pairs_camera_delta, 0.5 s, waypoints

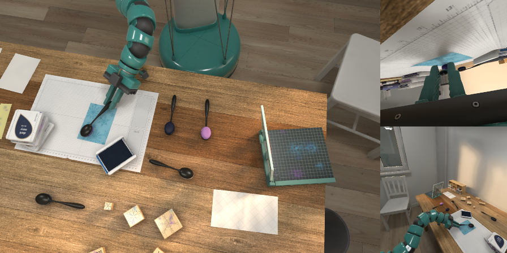R -273 -78 898, -51 80 31, 78 59 -21, 15. Camera 848, -1 -33 -94

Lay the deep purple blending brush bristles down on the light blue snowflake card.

position x=+2 y=+2 z=+12 rotation rx=+0.2 ry=+0.2 rz=-0.2 grip=-1
